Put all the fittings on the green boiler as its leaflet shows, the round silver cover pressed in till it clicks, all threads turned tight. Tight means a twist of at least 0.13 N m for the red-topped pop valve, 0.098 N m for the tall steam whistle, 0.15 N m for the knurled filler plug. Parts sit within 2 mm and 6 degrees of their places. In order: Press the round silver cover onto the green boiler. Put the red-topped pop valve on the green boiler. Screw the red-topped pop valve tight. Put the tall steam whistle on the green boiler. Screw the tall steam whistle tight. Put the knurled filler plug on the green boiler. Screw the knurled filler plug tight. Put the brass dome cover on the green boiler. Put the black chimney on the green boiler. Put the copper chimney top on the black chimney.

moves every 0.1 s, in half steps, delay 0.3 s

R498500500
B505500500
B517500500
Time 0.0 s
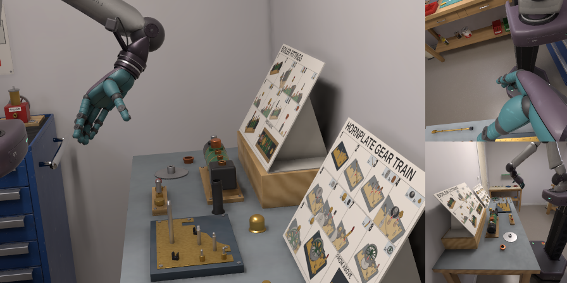C516 R439569553507567426408533521096t515488623i521606624m504606625r487607622l472604602e393476577

B533500500
B545499500
R508502499 B549499500
B545499500
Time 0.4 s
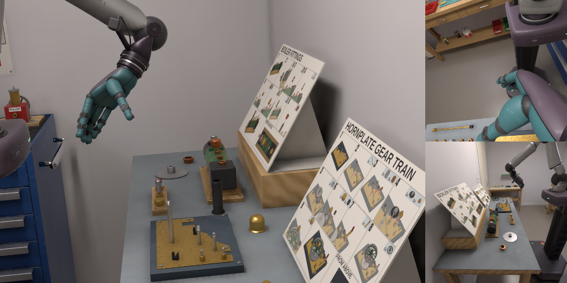C516 R442569553507566426408534521096t515488623i521606624m504606625r487607622l472604602e396476578

B535500500
B519500500
hold
hold
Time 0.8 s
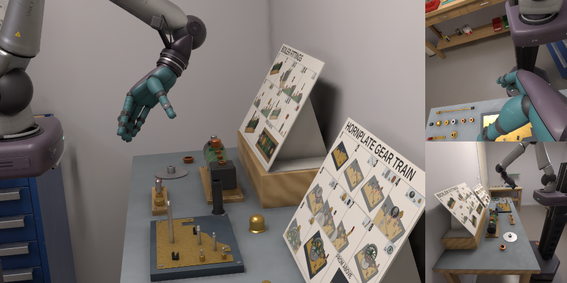C516 R464569555507566426408533521096t515488623i521606624m504606625r487607622l472604602e415476579

hold
hold
hold
hold
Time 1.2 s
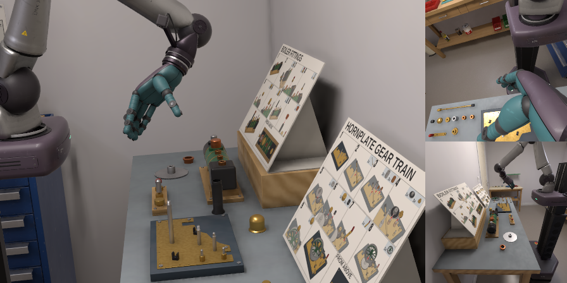C516 R465568555507566426408534521096t515488623i521606624m504606625r487607622l472604602e419475579

hold
hold
Rm500498500
Ri498500500m500481499r500489501l500498501
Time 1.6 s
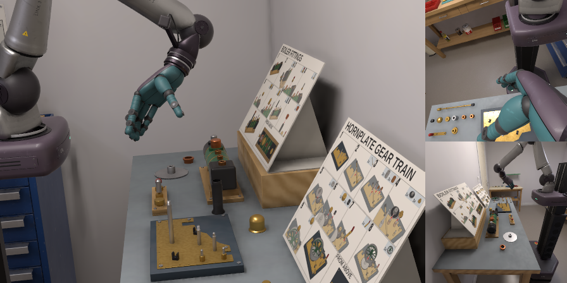C516 R466569555507566426408533521096t515488623i521606624m504606625r487607622l472604602e420476579

Ri496500500m500456485r500458494l502476507
Ri495500500m502445462r502437467l506446496
Rm502460457r503450448l507440468
Ri498500500m502483470l505463455
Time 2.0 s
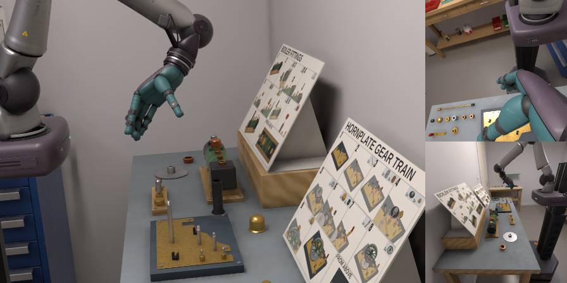C516 R466569555507566426408533521096t515488623i520606624m504593625r487599622l472602603e420476579

Rl501490465
Rm500499494l500500486
Rt500501500i500499500m500500495r500501495l500501494
R505506488506516501500t500512501i500489501
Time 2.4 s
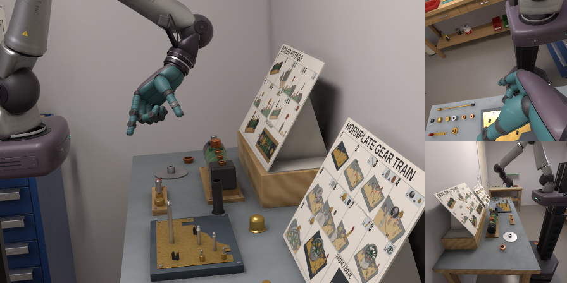C516 R466569555507566426408533521071t515488623i516605624m506543580r490539572l479538570e420476579

R517518473516542502500t500515501i500487501
R530530455528574503500t500515501i500485501
R540538444536598501500t500513500i500486500
R540538438538612502500t500514500i500487500
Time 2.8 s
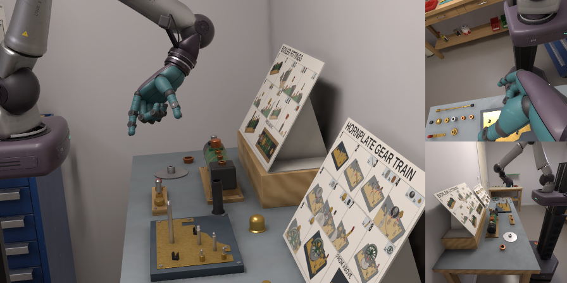C516 R466569554504568427409533526060t515495624i515598625m506543574r490540567l479539560e420476579

R536538435538620502500t500513500i500488500
R532536437538622502500t500511500i500488500
R528536438536624499500t500509500i500495500
R524534442534624499500t500503500i500495500
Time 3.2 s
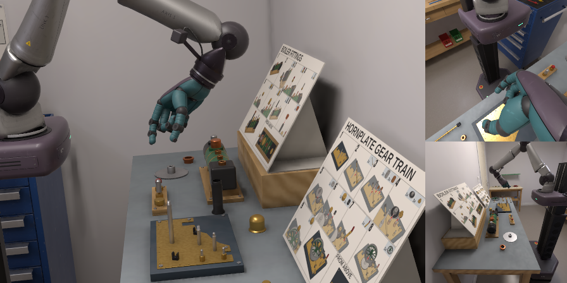C516 R471576546466580451440521577034t515513624i515580625m506543574r490540566l479539560e432486567

R519534444532626501500t500502500
R519534446530626501500t500502499i500496499
R517534447526626502500t501513497i501487497m500500498r500500498l500500498
R515532451524628502500t500505499i500496499m500501500r500500499l501500500
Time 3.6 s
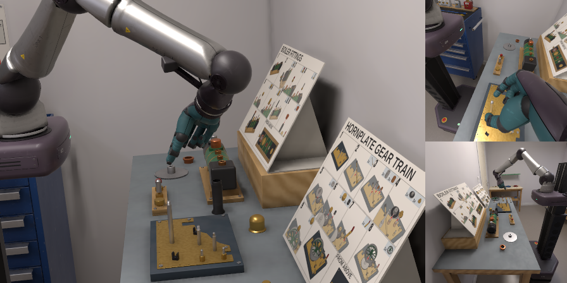C516 R476583538448585503508502600020t515522625i516571625m506543574r490540566l479539560e435499548

R511532453522628502500t501510498i501490498m500500498r500501498l500500498
R510532457520630504500t499494502i499507502m500500502r500500501l500500501
R508532459518630504500
R508532461516630506500
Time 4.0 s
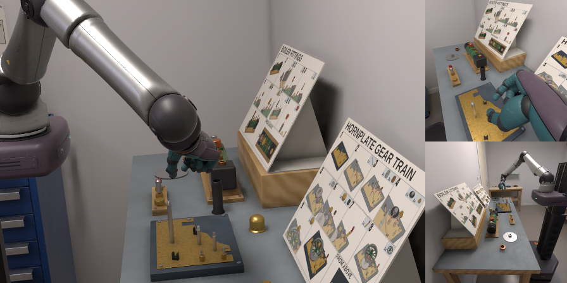C516 R480589530468581550574489566008t516530623i516563624m506544573r490540565l479539559e425504534

R508532463514630505500
R507532467511620507500e448456521
R504528474509604507500e454466516
R504526480507590509500e467474513
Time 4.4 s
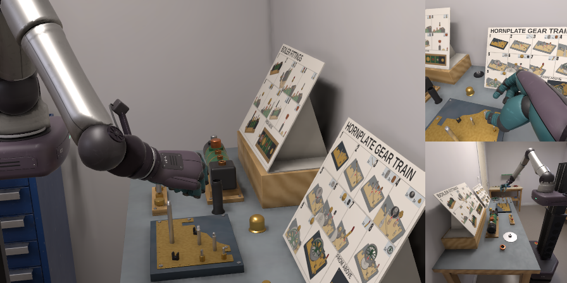C516 R484594523513574566599487495016t515525625i515569626m506543575r490540566l479539559e412498531

R504524484505582509500e483480514
R505524486505576509500e517480530
R505524488505572509500e561478554
R507524489503570508500e597478580
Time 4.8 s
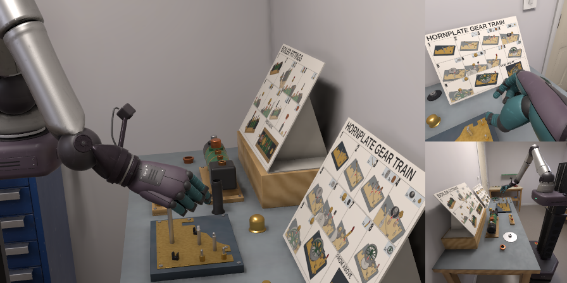C516 R487599517548571551578492438017t515524625i515569626m506543575r490540566l479539560e403492534

R507518491501560508500e598482584
R505512494499544506500e580490570
R505506494500530504500e557496554
R502506496500524504500
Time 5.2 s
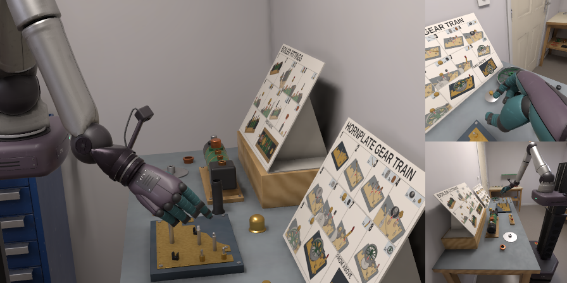C516 R489603513563572530545498411017t515524625i515569626m506543575r490540566l479539560e411489541

R500512498502522504500e570506567
R500510498502522504500e599514604
R502510498500522502500e620530636
R507504495498522502500e618546652
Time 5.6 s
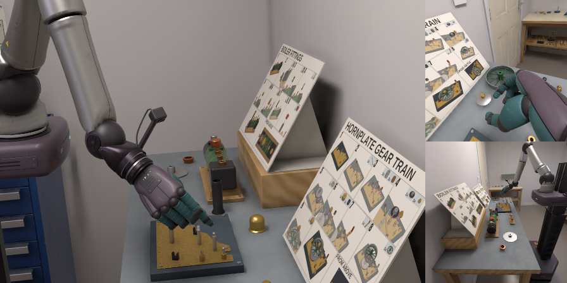C516 R490605511566573517527499404017t515524625i515569626m506543575r490540566l479539560e422488550

R507502495500522502500e606560649
R507500493500522502500e589566641
R505500494500524502500e570568625
R507506491498528502500e562580625
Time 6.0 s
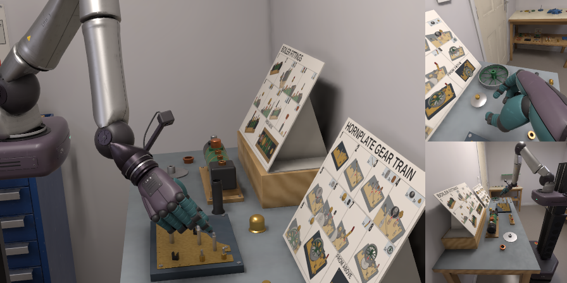C516 R490607510566574509514500401017t515524625i515569626m506543575r490540566l479539560e440492569

R514516481500548504500e563608643
R520524476500560504500e551614634
R520516482498550504500e529582593
R509508491498528502500e512540545
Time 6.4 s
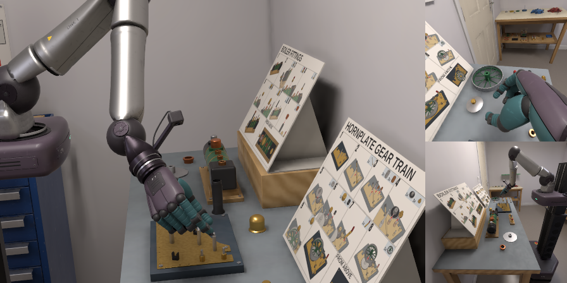C516 R491608508566575500499501400017t515524625i515569626m506543575r490540566l479539560e454503591

hold
R496500498
hold
R500502498
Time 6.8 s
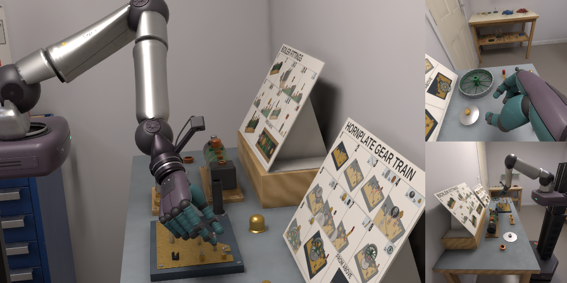C516 R494610504562577483473500404017t515524625i515569626m506543575r490540566l479539560e461518608

R510512497
R521524494e516540506
R535538491e521560508
R545544490e524570506
R545546490e522568502
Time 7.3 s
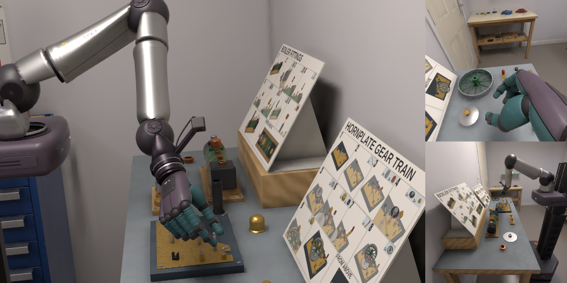C516 R494611504562577483473500404017t515524625i515569626m506543575r490540566l479539560e462519609

R539540492e516554500
R523526494e510538499
R510512497
hold
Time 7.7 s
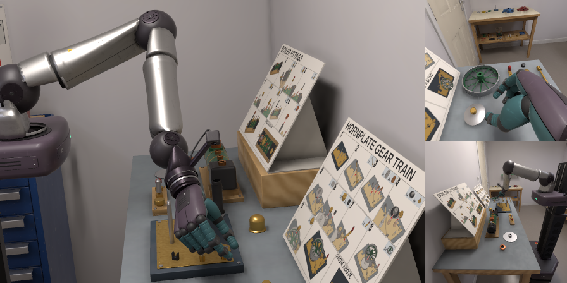C516 R502618502562577483473500404017t515524625i515569626m506543575r490540566l479539560e465529609

hold
R498498500
hold
hold
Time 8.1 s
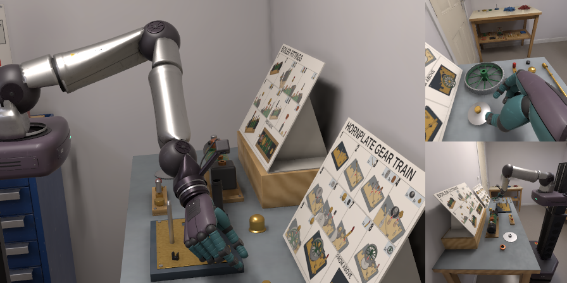C516 R505622501562577483473500404017t515524625i515569626m506543575r490540566l479539560e467534609

R496496500
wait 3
R513514495
R527532493e511542491
R541550488e515564487
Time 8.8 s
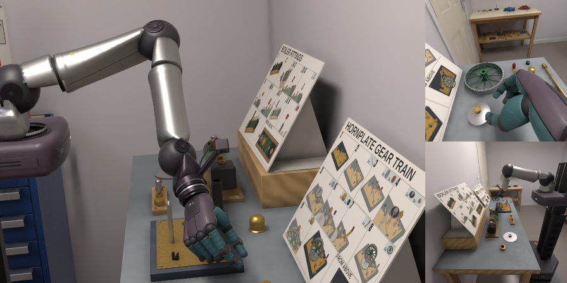C516 R505621501562577483473500404017t515524625i515569626m506543575r490540566l479539560e466534609

R545556488e513568491
R539550488e511564485
R531540491e507548489
R518522496
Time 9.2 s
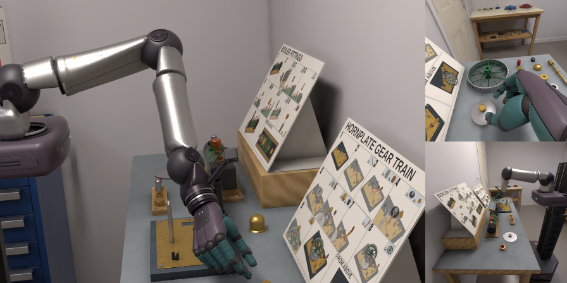C516 R510627500562577483473500404017t515524625i515569626m506543575r490540566l479539560e468539608

R508510499
hold
hold
Rt501507500i500495500
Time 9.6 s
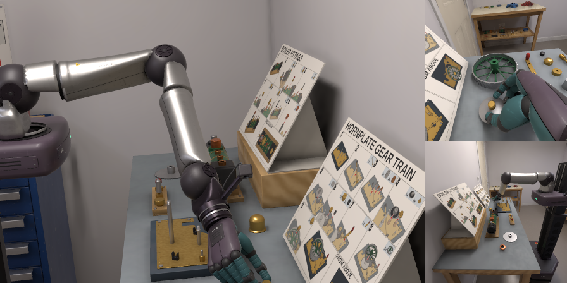C516 R515634499562577483473500404017t515524625i515569626m506543575r490540566l479539560e469548606

hold
Rt500506500i500494500
Rt500505500i500494500
Rt499505500i500494500
Rt500506500i501494500
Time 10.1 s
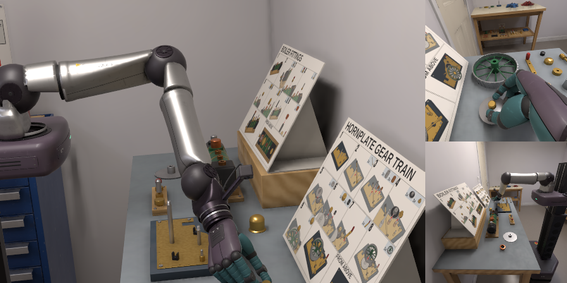C516 R515634499562577483473500404009t516530625i516565626m506543575r490540566l479539560e469548606

Rt500506498i501494498m500500499
Rt502517493i503483493m500500497r500501498l500500498
Rt503528488i505473487r500500497l501500497
Rt504531486i506471486m500500497r500500497
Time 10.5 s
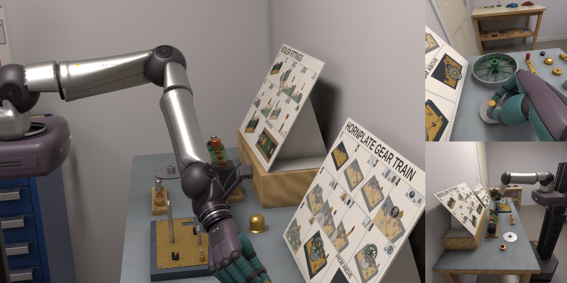C516 R515634499562577483473500404004t515533625i516561626m506543575r490540566l479539560e469548606

R498496500m500500497r500500497l501501497
R498480500500498500500i506471486m500500497r500500497
R498460502500496502500m500500497r500500497l500500498
R497434510502492504500m500500497r500500497l500500498
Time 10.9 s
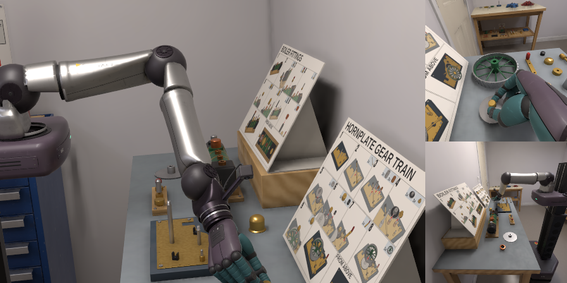C516 R515634499562577483473500404001t515535624i516559625m506544571r490540563l479539557e469548606

R496416522503488510500
R493404552503482514500m500500497r500501497l500501498
R490402581502476518500
R489416615504472522500m500500497l500501498
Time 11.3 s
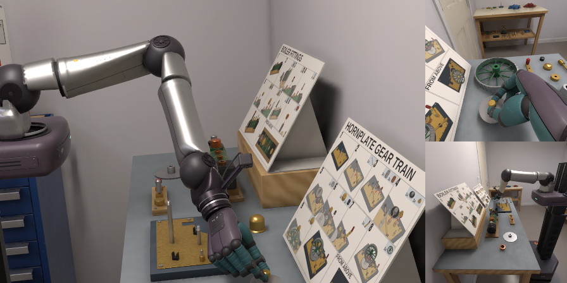C516 R515627500561578485476500403001t515535624i516559625m506544568r491540559l479540554e469542606

R489434636503468526500r499501499
R488454648501466528500e411356487
R489468654499464530500m500501498r499501499e414380480
R489478658497462530500e418400472
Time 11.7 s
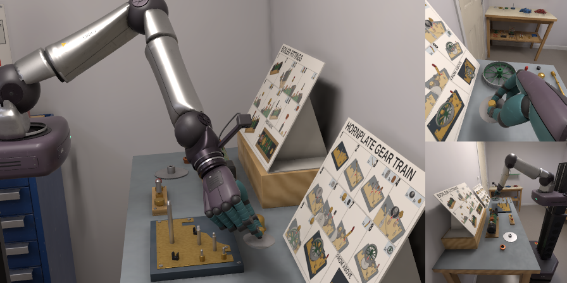C516 R514612514553585494489500401001t515535624i516559625m506544564r491541557l478541552e461517607

R489480658497460532500e425418467
R487480655495458534500e434434474
R487480657493458533500
R487482659491458535500
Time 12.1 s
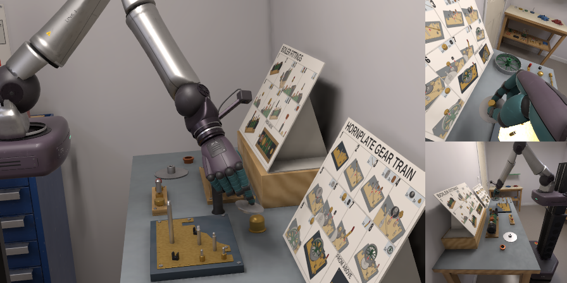C516 R512606541538593503511499401002t515535624i516559625m506545562r490542556l478541551e446495606

R489484660489456533500
R489482660487456533500
R487484659483456533500e485496527
R487482659481456532500e492502537
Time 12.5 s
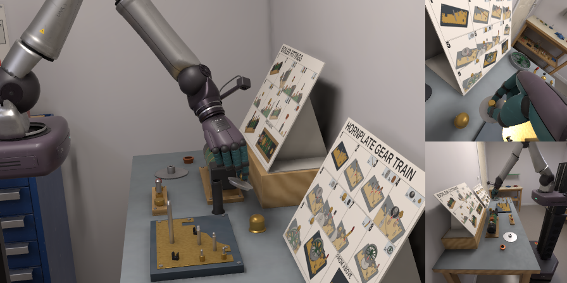C516 R510603569517598505535499406002t515535624i516559625m506545562r490542556l478541551e436485603

R486484661479454530500e500510544
R486484661477454528500e505516549
R486484661475456528500e509522553
R485484659473456526500e510530561
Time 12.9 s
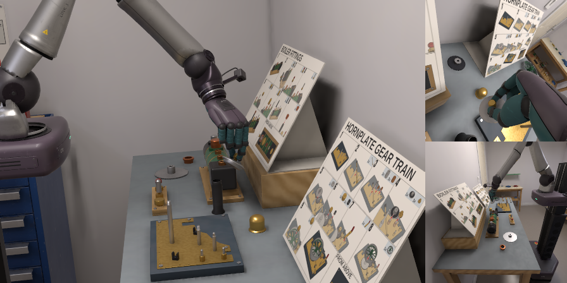C516 R508600596497600497559499419002t515535624i516559625m506545562r490542556l478541551e432483607

R485484659472456523500
R482484661470456519500
R482484661470456517500
R481484661470458515500
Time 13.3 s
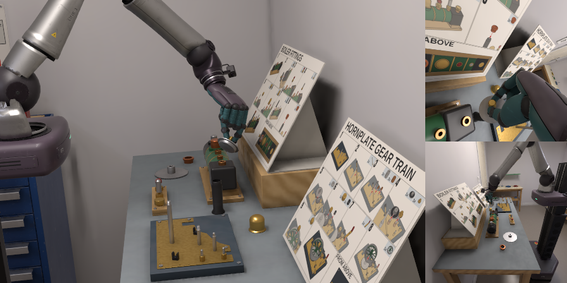C516 R506598624484597479578500438002t515535624i516559625m506545562r490542556l478541551e433486616

R481486659471460513500e501562593
R481486659469460511500
R481488659469462509500
R479498659471462505500
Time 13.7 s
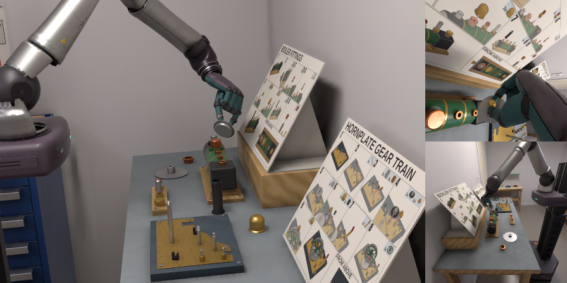C516 R504595651482589458592500460002t515535624i516559625m506545562r490542556l478541551e436494628

R479512655474464503500
R480540645474466501500
R482566629476470502500
R485590597478474500500
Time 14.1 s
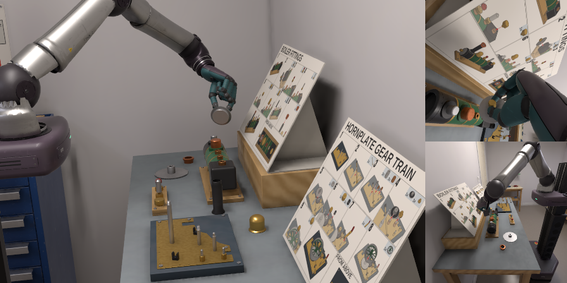C516 R502593679489579439598500482002t515535624i516559625m506545562r490542556l478541551e435508645

R488600563482478498500
R493594531486482499500
R495578512490486499500
R498548504
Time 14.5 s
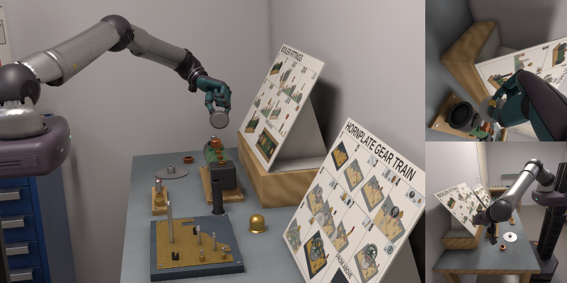C516 R500604700499568427600500500002t515535624i516559625m506545562r490542556l478541551e432532661

hold
R498504498
hold
hold
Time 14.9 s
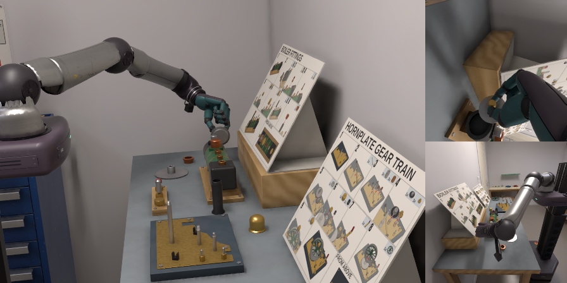C516 R500617703505564423600500507002t515535624i516559625m506545562r490542556l478541551e430548666

hold
hold
R498496496e492500501
R499496494
hold
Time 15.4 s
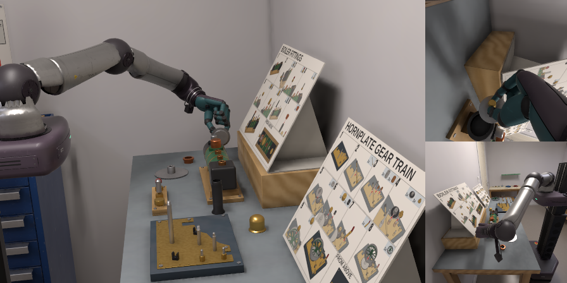C516 R500617703505564423600500507002t515535624i516559625m506545562r490542556l478541551e430548666

hold
hold
R483516488498498500500
R468532477496496500500
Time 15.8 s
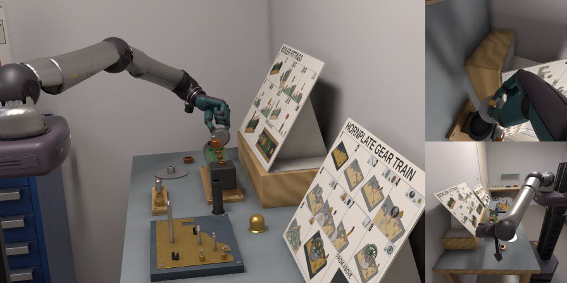C516 R500617703505564424600500507002t515535624i516559625m506545562r490542556l478541551e429547666

R462540458494494499500
R467532445494494497500
R482520440
R493508445
R500502460
